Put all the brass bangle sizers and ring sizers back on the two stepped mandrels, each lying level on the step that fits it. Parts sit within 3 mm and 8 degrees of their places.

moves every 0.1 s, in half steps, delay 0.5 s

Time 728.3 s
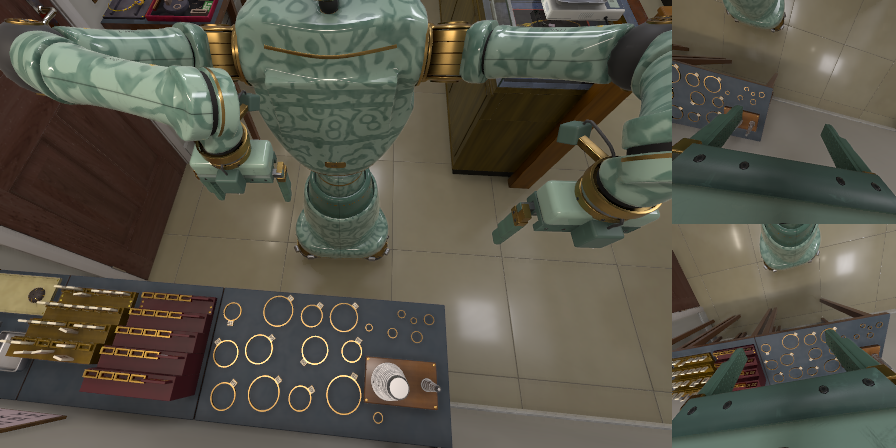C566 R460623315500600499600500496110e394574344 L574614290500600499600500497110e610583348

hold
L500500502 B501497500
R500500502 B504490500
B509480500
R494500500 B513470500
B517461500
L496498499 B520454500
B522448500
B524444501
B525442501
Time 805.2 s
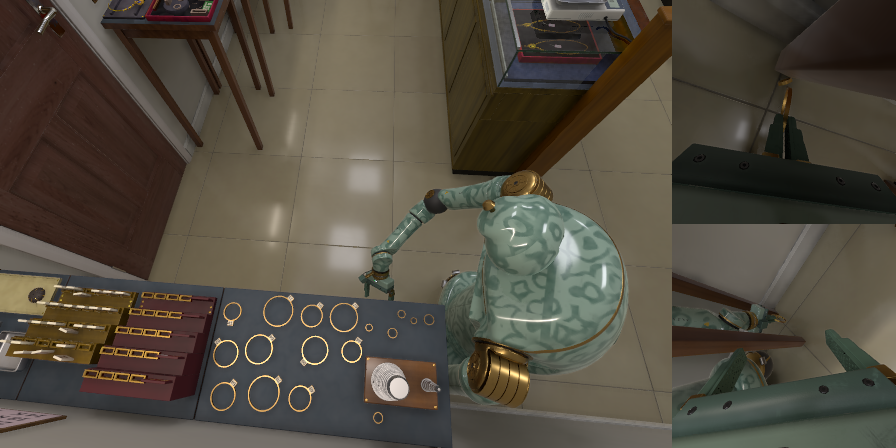C566 R531825300496573432429546554110e584754379 L548894233483598486402481490005e573770233

L504500493
L502500493498502500500
L504500493
hold
L503498495
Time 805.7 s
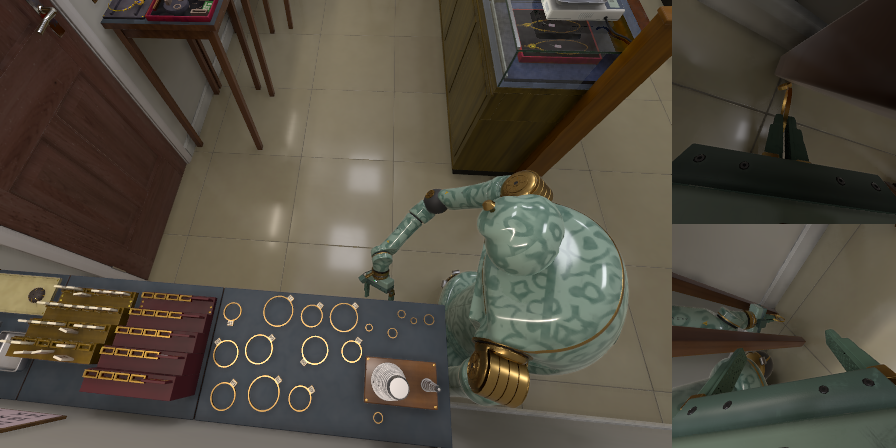C566 R531825300496573432429546554110e584754379 L549894231483597486402481490005e573770232

hold
L501500498498502500500
L500500500
hold
hold
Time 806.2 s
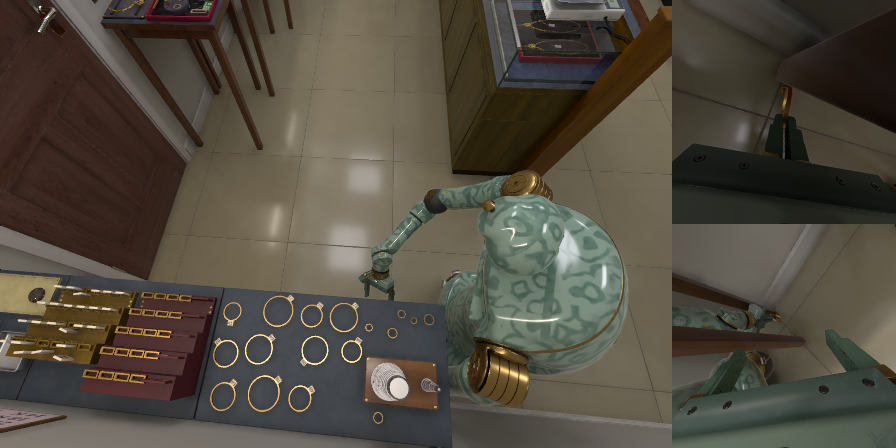C566 R531825300496573432429546554110e584754379 L550895230482597485402481491005e573770232

L500498500
L500496502498500500500
L502494501494502501500
L502494501492504502500
L503492503494504501500
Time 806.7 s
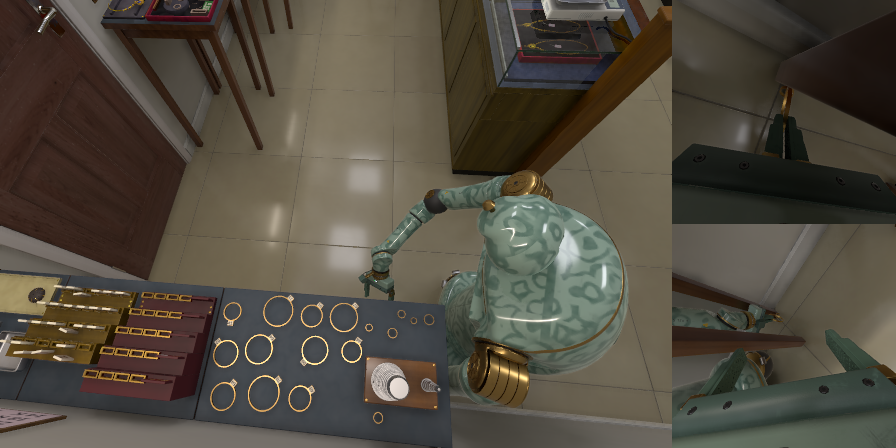C566 R531825300496573432429546554110e584754379 L550895229482597484402481492005e573770232

L505492503494506501500
L505494503494506501500
L503494503492506502500
L503492503492504502500
L505492503494504501500
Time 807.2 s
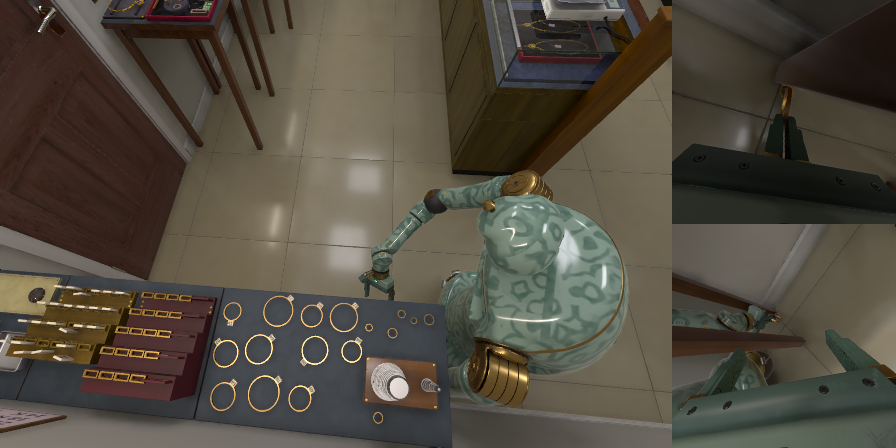C566 R531825300496573432429546554110e584754379 L550894230481596481402480495005e575770231

L505494503494506501500
L505494503494506501500
L505492503494506501500
L504492501494506501500
L504494501494506501500
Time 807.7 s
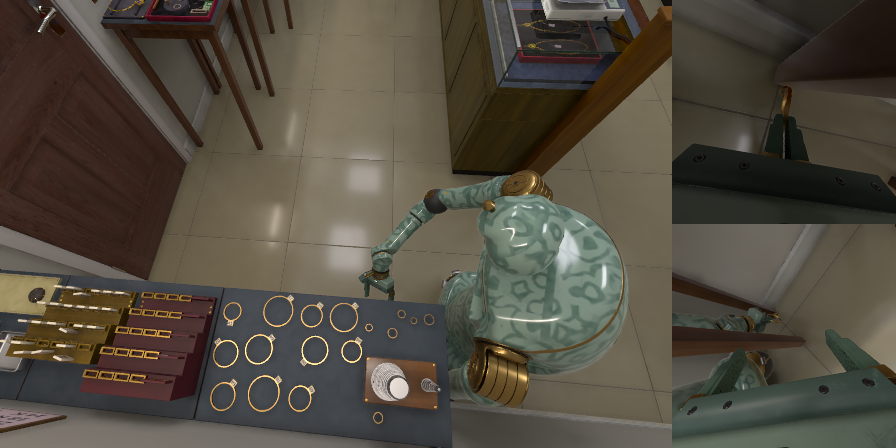C566 R531825300496573432429546554110e584754379 L551892231479595476402478500005e577770229

L505494503494506501500
L504494501494506501500
L504494501494506501500
hold
L500496502499502502500
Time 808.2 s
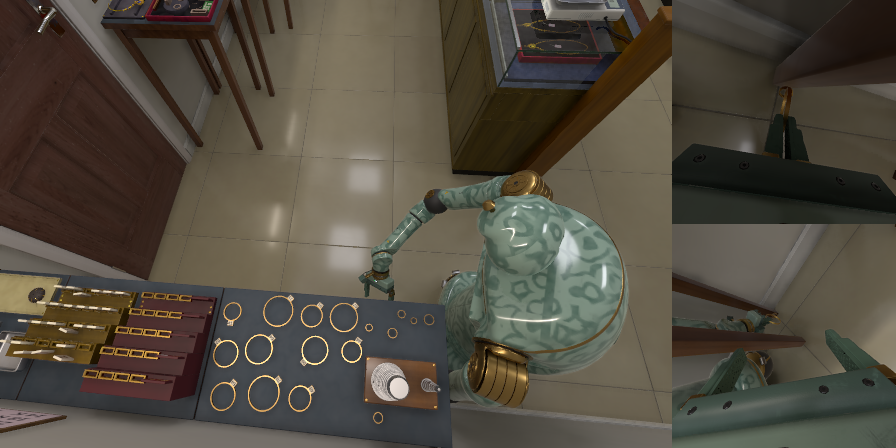C566 R531825300496573432429546554110e584754379 L553890231477593472403478507005e579770228

L500498500
hold
hold
hold
L500496500498500500500
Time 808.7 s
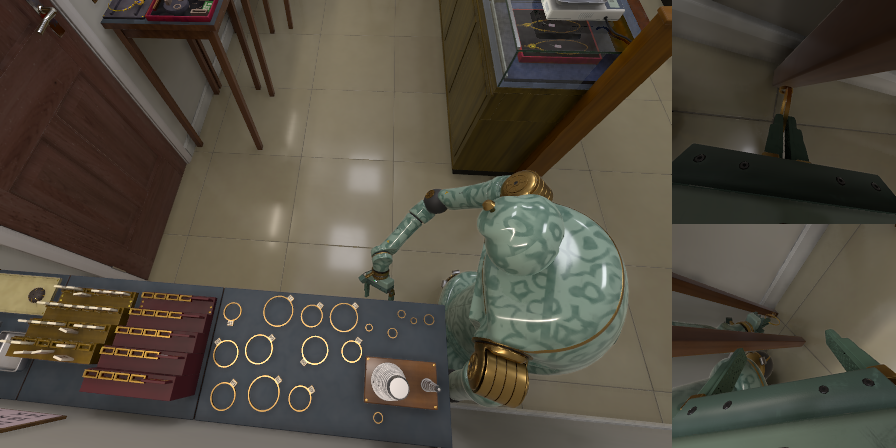C566 R531825300496573432429546554110e584754379 L554889232474592469403477513005e581770229

L502492500498502500500
L504488501496504501500
L504486501495506503500
L504484501493506504500
L504484501493506504500
